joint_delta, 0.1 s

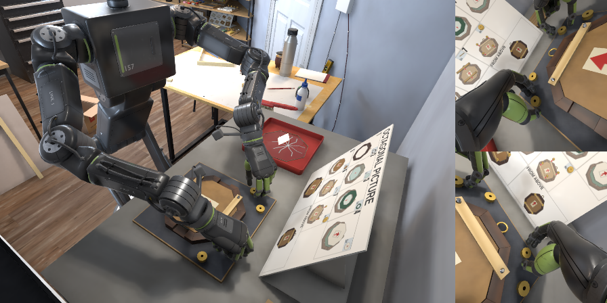R joints 62 25 -57 53 69 -55 -19, 664 -178 36, 0 0 -100, 81 59 0, 33, tips 15 23 125, 24 71 125, 6 71 125, -10 40 66, -21 39 60. L joints 71 22 -87 81 46 -56 49, 584 25 35, 0 0 -100, -93 36 0, 33, tips 15 -23 125, 24 -71 125, 6 -71 125, -10 -40 66, -21 -39 59. Torso joints 461. Base. Camera 879 -453 632, -50 59 -64, 74 67 4

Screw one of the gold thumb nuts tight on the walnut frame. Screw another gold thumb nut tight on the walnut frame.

R490497501494498511493501t501500500i499500501m500500500r500500500l501500500 L490497498491490511501500t500500500i500500500m500500500r500500500l500500500 B500500500
